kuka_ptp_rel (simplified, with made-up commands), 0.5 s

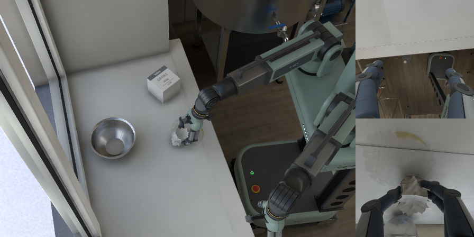R joints -25 92 117 -4 -70 -81, 627 77 1014, 36 10 -93, -28 96 -1, 36, tips 0 -31 146, 12 20 147, -12 25 147. L joints 44 116 177 0 -115 46, 439 545 1237, 0 0 -100, 0 -100 0, 126, tips 0 75 145, 12 -74 147, -12 -74 147. Torso joints 715. Camera 764 911 2535, -7 -52 -85, -99 13 0

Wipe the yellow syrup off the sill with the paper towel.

R: PTP_REL {A1 -2.54, A2 0.17, A3 -67.8, A4 -0.98, A5 -0.38, A6 2.68}
R: GRIP(20.2)
R: SET_thumb({thumb_x 0.0, thumb_y 0.1, thumb_z -0.2})
R: SET_index({index_x 0.0, index_y -0.7, index_z 0.2})
R: SET_middle({middle_x 0.0, middle_y 0.4, middle_z 0.2})
